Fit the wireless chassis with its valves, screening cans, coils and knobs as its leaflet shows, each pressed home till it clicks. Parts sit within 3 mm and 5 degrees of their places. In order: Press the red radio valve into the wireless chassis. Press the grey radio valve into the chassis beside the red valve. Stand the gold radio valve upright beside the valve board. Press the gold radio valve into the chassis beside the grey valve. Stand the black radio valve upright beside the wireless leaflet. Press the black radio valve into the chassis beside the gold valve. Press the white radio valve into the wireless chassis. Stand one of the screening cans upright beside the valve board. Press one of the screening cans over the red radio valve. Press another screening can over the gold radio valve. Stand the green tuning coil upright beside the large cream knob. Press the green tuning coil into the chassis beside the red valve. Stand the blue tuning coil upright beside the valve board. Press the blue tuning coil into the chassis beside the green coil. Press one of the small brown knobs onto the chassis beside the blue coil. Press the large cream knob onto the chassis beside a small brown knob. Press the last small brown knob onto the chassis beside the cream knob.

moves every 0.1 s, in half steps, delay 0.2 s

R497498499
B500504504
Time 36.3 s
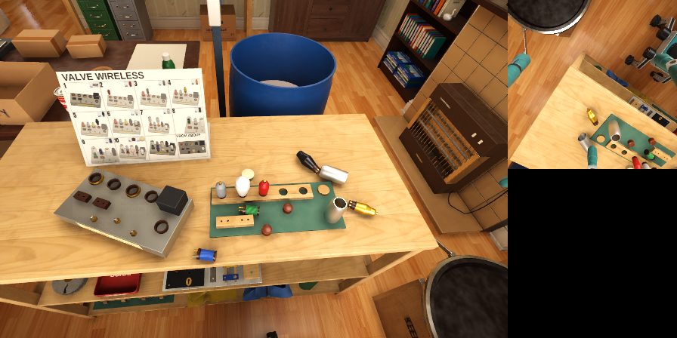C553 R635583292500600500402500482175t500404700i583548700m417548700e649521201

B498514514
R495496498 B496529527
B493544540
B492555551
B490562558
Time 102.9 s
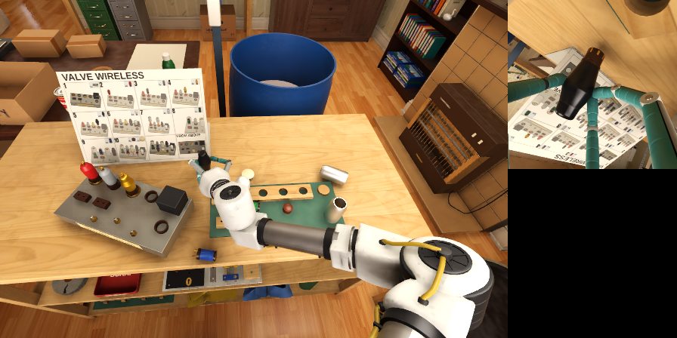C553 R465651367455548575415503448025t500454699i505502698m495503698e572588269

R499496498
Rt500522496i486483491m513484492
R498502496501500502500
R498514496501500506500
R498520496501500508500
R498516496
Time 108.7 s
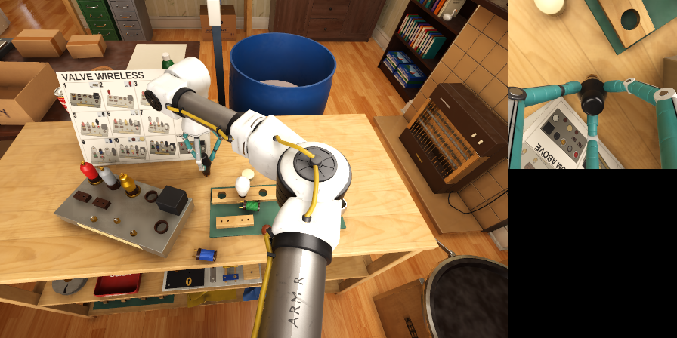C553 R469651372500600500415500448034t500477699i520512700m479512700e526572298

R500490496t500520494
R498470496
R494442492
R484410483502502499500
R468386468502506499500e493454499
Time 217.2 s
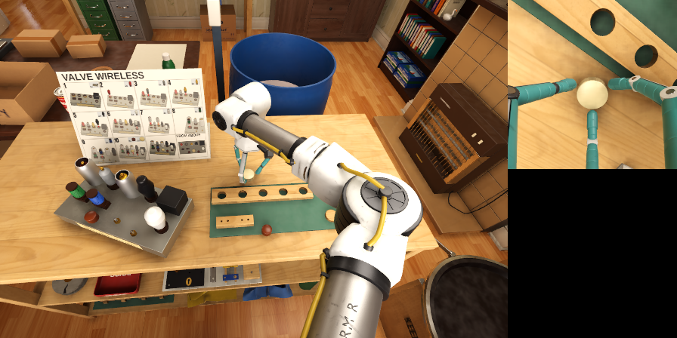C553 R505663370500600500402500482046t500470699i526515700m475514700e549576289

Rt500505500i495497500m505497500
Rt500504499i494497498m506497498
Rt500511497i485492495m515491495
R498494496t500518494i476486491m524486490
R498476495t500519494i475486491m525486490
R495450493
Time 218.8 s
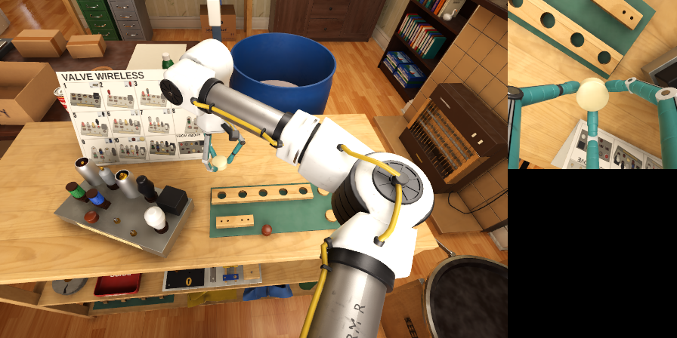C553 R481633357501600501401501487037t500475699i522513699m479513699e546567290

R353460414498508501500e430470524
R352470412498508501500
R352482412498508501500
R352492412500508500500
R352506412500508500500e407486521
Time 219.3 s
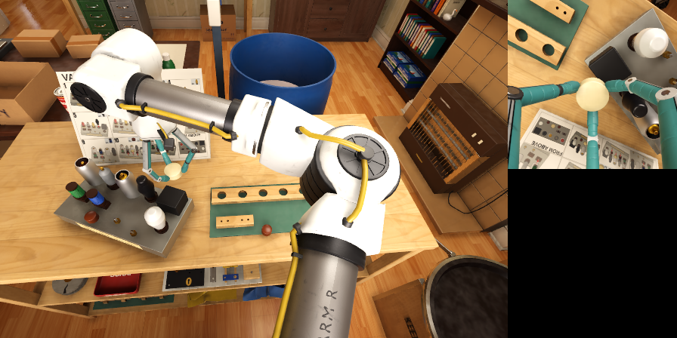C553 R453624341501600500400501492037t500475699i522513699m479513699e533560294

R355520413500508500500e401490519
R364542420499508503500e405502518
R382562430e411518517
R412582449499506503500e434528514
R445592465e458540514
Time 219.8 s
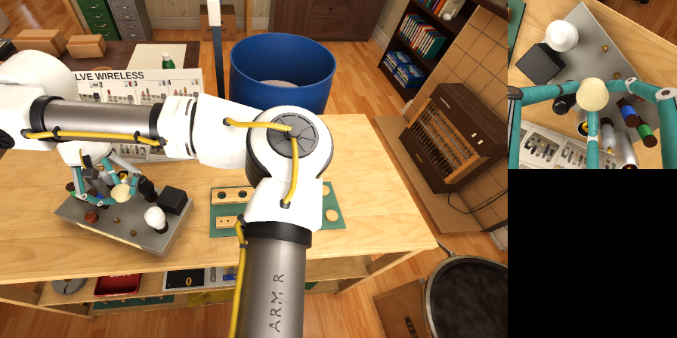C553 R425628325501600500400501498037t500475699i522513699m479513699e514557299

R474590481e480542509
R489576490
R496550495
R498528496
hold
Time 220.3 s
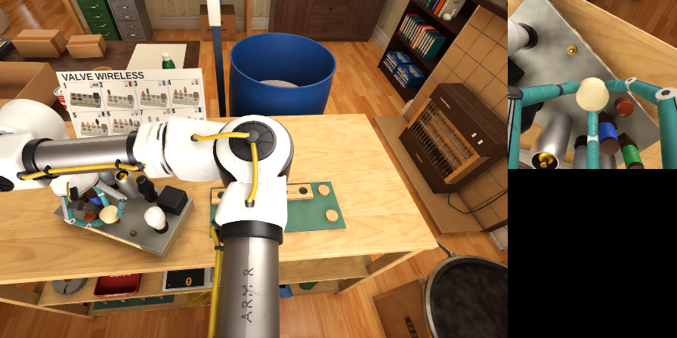C553 R415643320500600500400500500037t500475699i522513699m479513699e505563301

hold
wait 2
R502498499
R504500500499500503500
R504502500
R502504499
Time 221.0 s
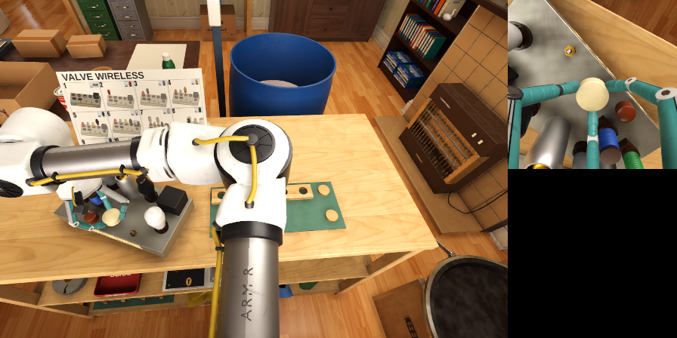C553 R415647320500600500400500500037t500475699i522513699m479513699e505565301

R499508498t500517495i475486490
R499512498
R499516498
R499520498
R499524498
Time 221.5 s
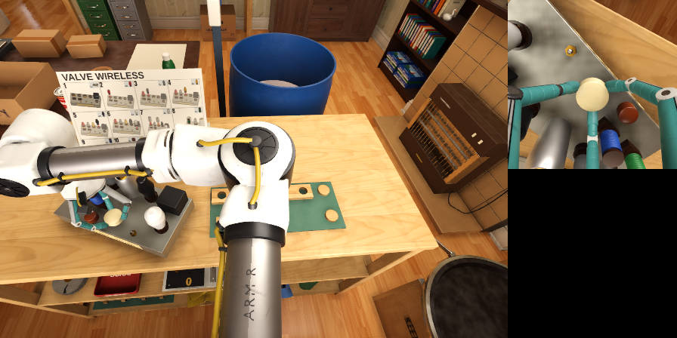C553 R416648321499600499400499500037t500475699i521513699m479512699e506566301

R500526496
R501522497
R501522497
hold
hold
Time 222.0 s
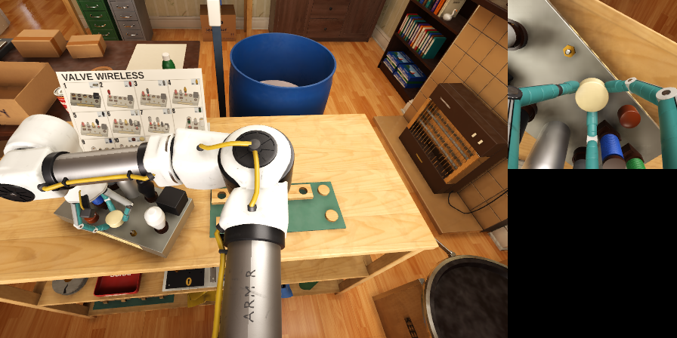C553 R415651321498600500400498500036t500474698i521512698m479512699e506567302

R501510497
R501502497
R501494497
R501488497
R501488497
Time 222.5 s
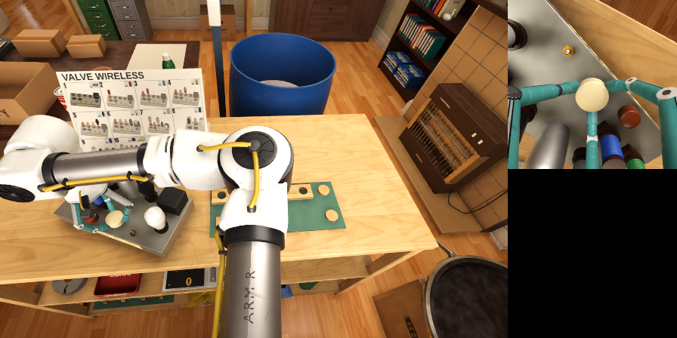C553 R415651321498600500400498500036t500475698i521512698m479512699e506568302

hold
hold
R501494497t500513497i482489494m518489494
R501500497t500504499i494496498m506496498
Rt500499500i501500500m499500500
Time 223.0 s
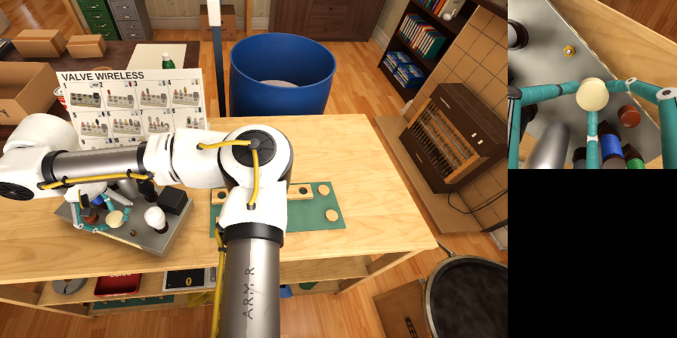C553 R416651321499600499400499500037t500475698i522513699m479512699e506567302

Rt500499500i501501500m499500500
Rt500498500i501501500m499501500
R498496496t500498500i501501500m498501500
R498474496t500494500i505503500m493503500e501482497
R500444496t500495501i506503500m493503500
R503412497t500496501i504502500
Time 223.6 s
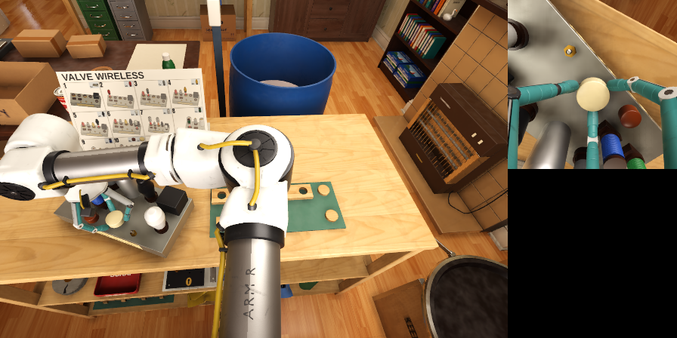C553 R416651321499600499400499500042t500472698i524515699m477514699e506567302

R511394495
R540392496500504500500t500499500
R571398497500506500500
R612414497500510500500e601470477
R638432496501514497500
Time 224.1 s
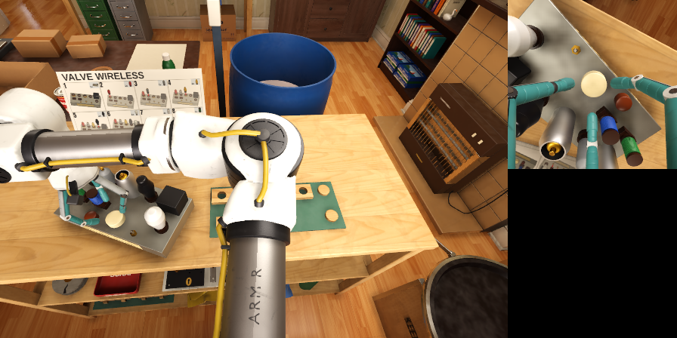C553 R417636321498600499400498500055t500466699i529517699m470517700e508560300

R658452496501516497500
R664470496499516498500
R669484496499516498500
R669496496499516498500e643530437
R669506496499516498500
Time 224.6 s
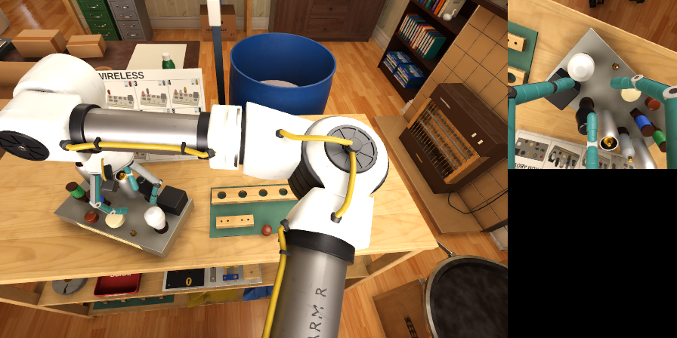C553 R443623321499600500400499509055t500466699i529517699m470517700e532557294

R666516495499516498500
R666526495499516498500
R664536496500516496500
R662546496500516496500
R658556496501516497500
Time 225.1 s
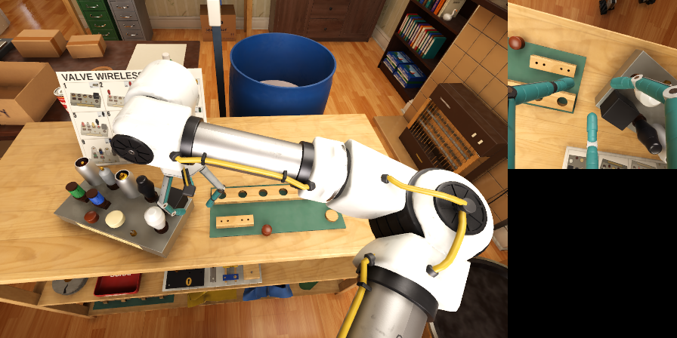C553 R476625320498600500402498520055t500466699i529517699m470517700e559565280

R650572498501514497500
R638586496501514497500
R614598496501512497500
R590604496
R557594497501506497500
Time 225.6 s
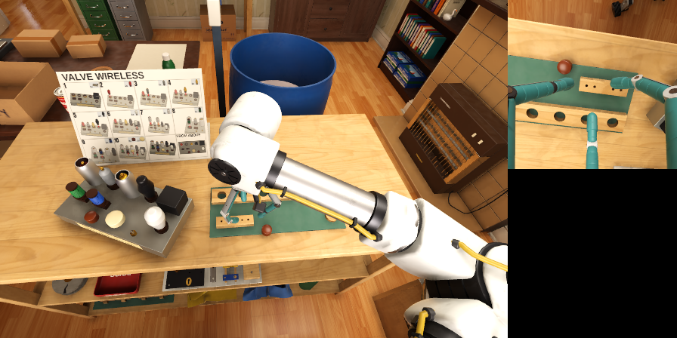C553 R506637320499600500404499529055t500466699i529517699m470517700e577577262

R534580498
R514550498
R505526498
hold
hold
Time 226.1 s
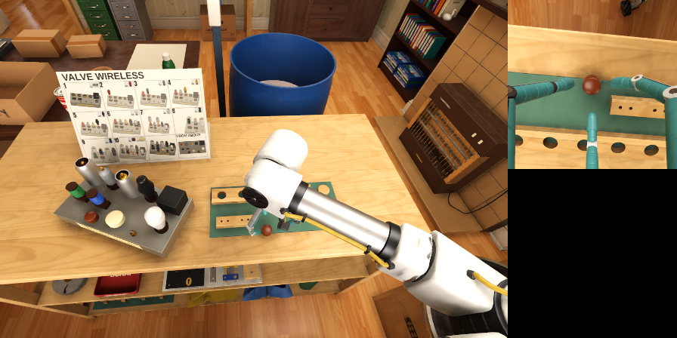C553 R519655320501600500406500534055t500466699i529517699m470517700e583581254

hold
R499508498501500502500t500502500i498499500m503499500
R497518497t500504500i496497500m505498500
R497530497t500504500
R497534497t500504500i496497500m504497500
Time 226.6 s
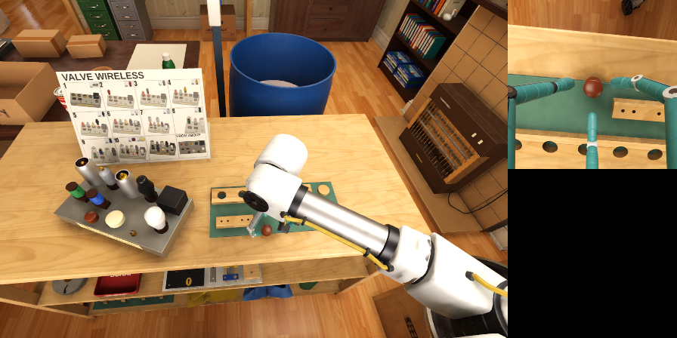C553 R519657320500600501406500534053t500467699i529517699m471516700e583582253

R498532496498500501500t500504500i496498500m504497500
R499524498t500504500i496498500m504497500
Rt500504500i496498500m504498500
Rt500504500i496498500m504498500
Rt500504500i496498500m504498500
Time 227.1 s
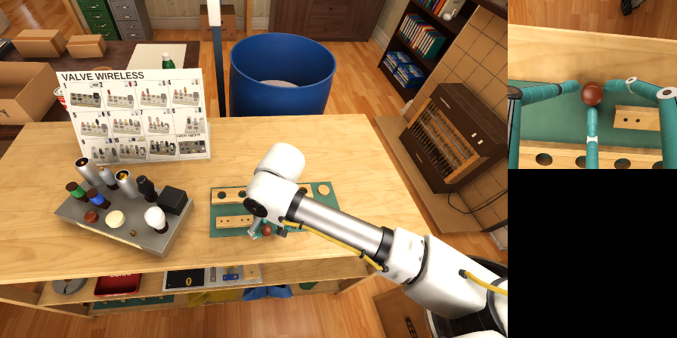C553 R519663320500600500406500534038t500474699i522513699m478512700e583582254

Rt500504500i496498500m504498500
Rt500504500i496498500m504498500
Rt500504500i496498500m504498500
Rt500499500i499500500m501500500
R498494496t500507498i491494497m509494497
R497476497t500514495i482489492m518489492
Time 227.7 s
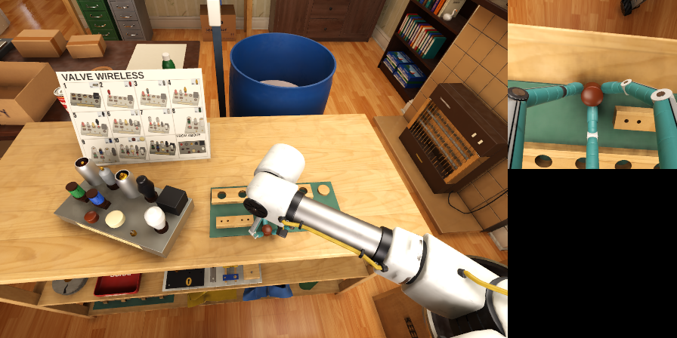C553 R519663320500600500406500534027t500480700i517510700m484510700e583582254

R492450497t500520493i476486489m525486489
R478416494
R457392491t500518494i477487491
R425380489t500517495m523486490
R399378488
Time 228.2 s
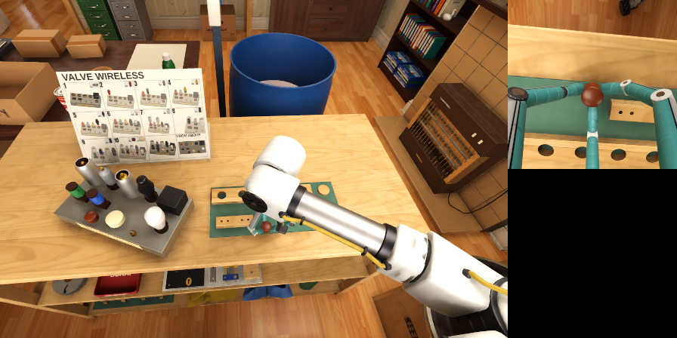C553 R517656320499600500406499534023t500482698i516509699m485509699e583581254

R375388485
R359398483
R348412482
R341424480e405428587
R336436480e395422585
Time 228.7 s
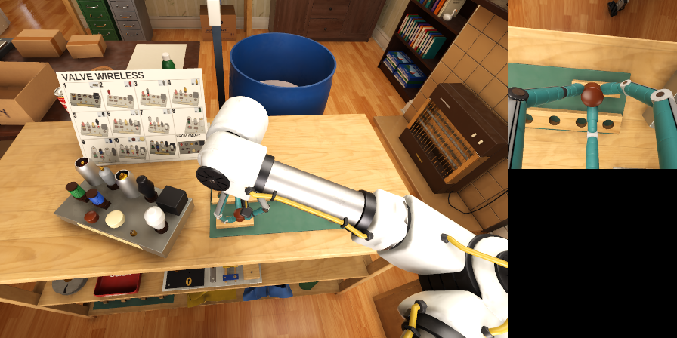C553 R496634318500600500406500534023t500481698i516509699m485509699e574576266

R334444481e388418578
R334452479e379430573
R330462481
R329476479
R329486479
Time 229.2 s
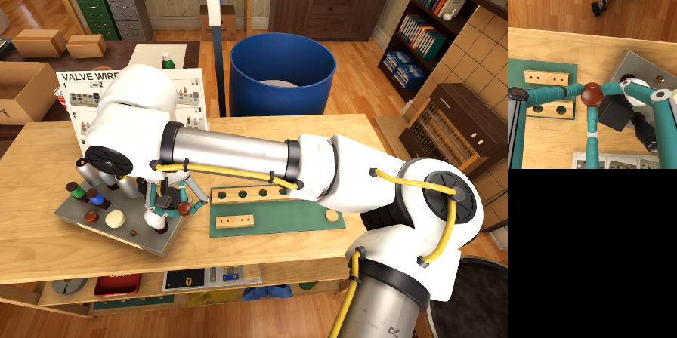C553 R464623315500600500406500534023t500481698i516509699m485509699e553562284

R345504481
R366520483e388486534
R407544486
R443566490
R473590494
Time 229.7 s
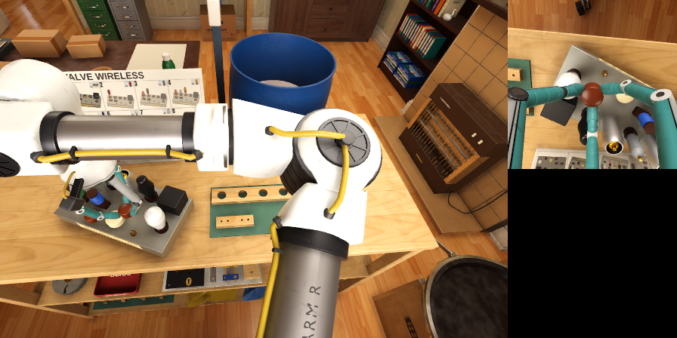C553 R434623312501600499406501534023t500481698i516509699m485509699e526554295

R489606496
R497602497
R501584497
R500554496e503522503
R500528496
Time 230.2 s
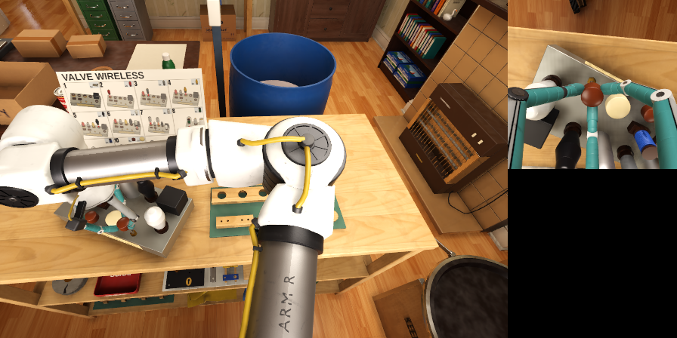C553 R429641312500600499406500534023t500481698i516509699m485509699e519561299

hold
hold
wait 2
R499504498503500501500
R499510498505500502500
R499516498i477486491m524487490
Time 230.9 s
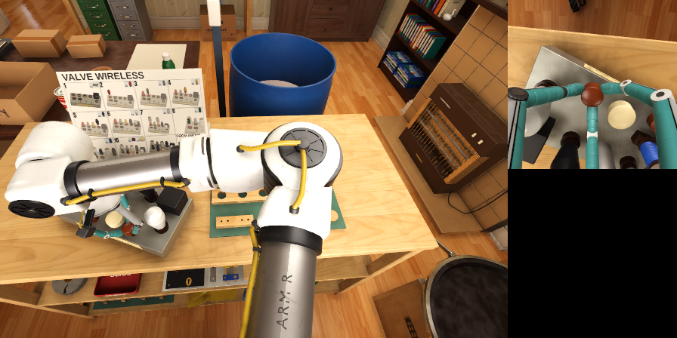C553 R429646312500600500406500534023t500481698i516509699m485509699e520563299

R499518498504500500500
R500522496
R500526496
R499528498
R499524498
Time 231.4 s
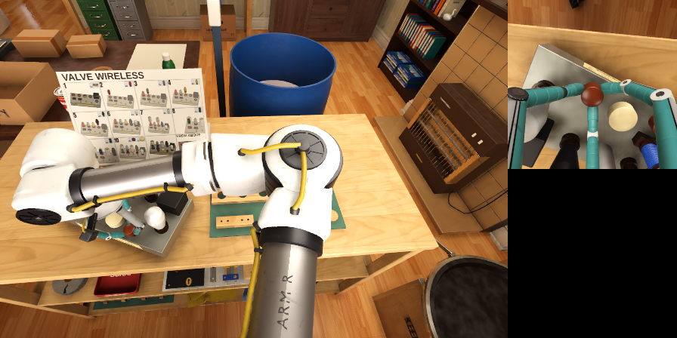C553 R429649312499600502406498534023t500481698i516509699m486509699e520564299

R499522498
R499522498
hold
hold
R499510498
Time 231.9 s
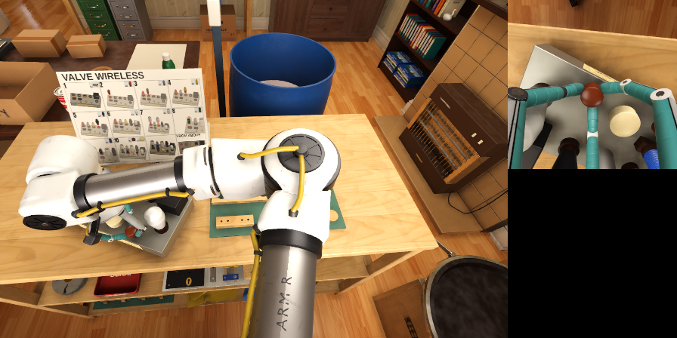C553 R429651312499600503406498534023t500481698i516508699m486509698e520566299

R501502497
R501494497
R501488497
hold
R498490496
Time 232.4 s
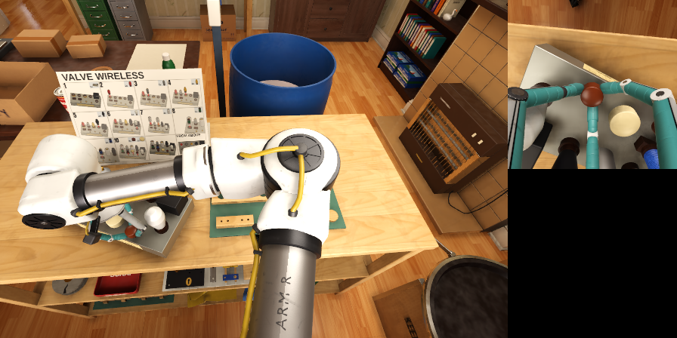C553 R429651312499600502406498534023t500481698i516508699m486509698e520566299

R498490496
hold
hold
R498496496t500509498i488493496m512493496
R498502496t500501500i500500501m501500500
Rt500499500i501501500m499501500
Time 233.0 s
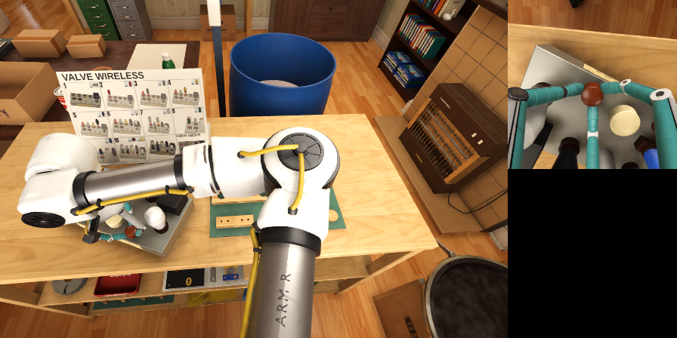C553 R429651312499600502406498534023t500481699i516509699m486509699e520566299

Rt500499500i501501500m499501500
R499502498t500498499i502501499m499501499
R499498498t500498500i502501500m498501500
R501476497t500492500i506504500m492504500
R500448496e502474495
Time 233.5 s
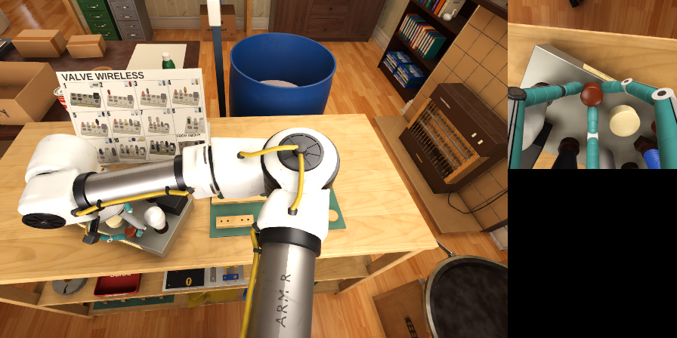C553 R429651312499600502406498534029t500478699i519510699m484510699e520566299

R500416496t500496500
R498394496497500499500
R498376496i501501500
R500366496m499500500
R503362486e500442485
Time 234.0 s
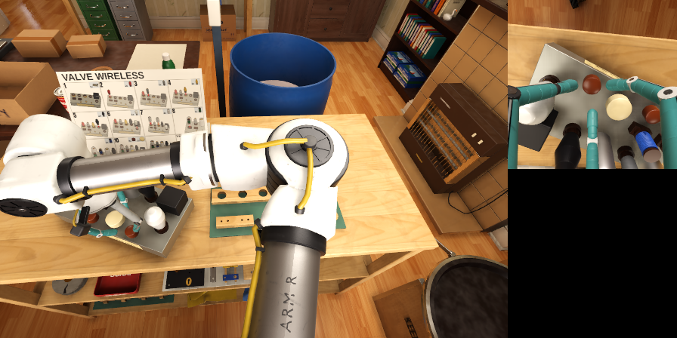C553 R429639312499600502406498534043t500471699i524514699m476514699e520561298

R506362473499500498500e501438482
R512376447
R517392425
R521414408
R523434403
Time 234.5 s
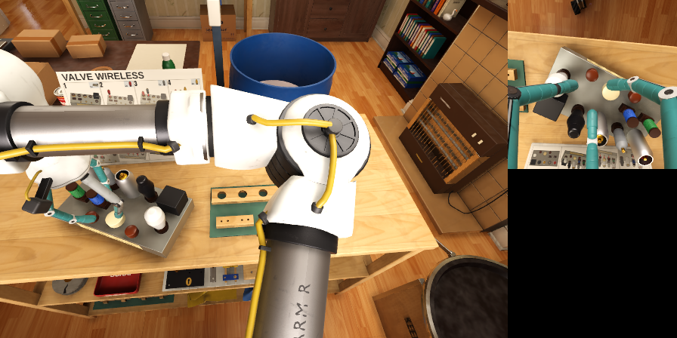C553 R430614308499600501406499534044t500472699i525514700m475514699e521550295

R519452413497500499500
R513468431
R509480457
Re508492494
hold
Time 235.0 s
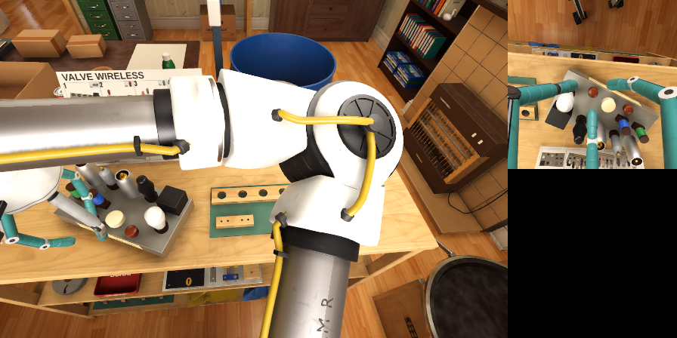C553 R434603292499600501406499534044t500472699i525514700m475514699e524543292

R499496494
hold
hold
hold
hold
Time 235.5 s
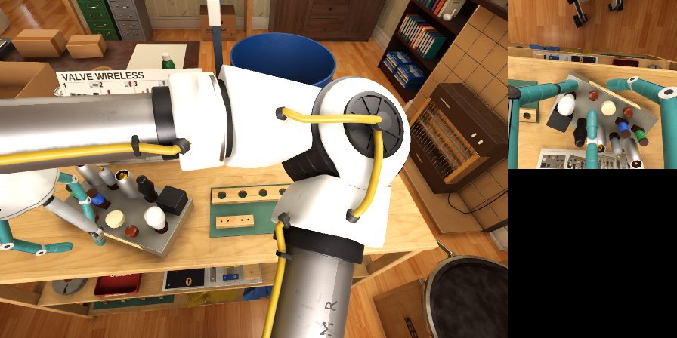C553 R434602290500600500406500534044t500472699i525514700m475514699e525542291

hold
hold
hold
hold
hold
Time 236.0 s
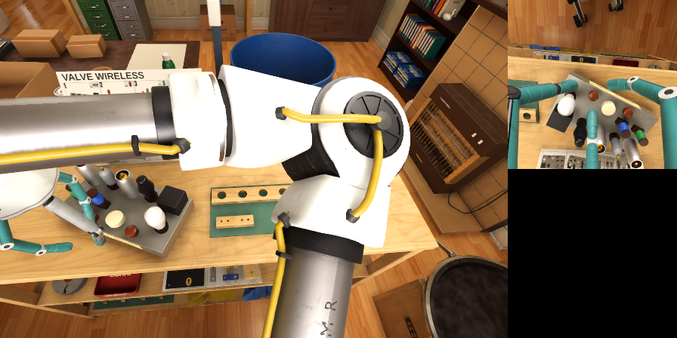C553 R434602290500600500406500534044t500472699i525514700m475514699e525542291

done
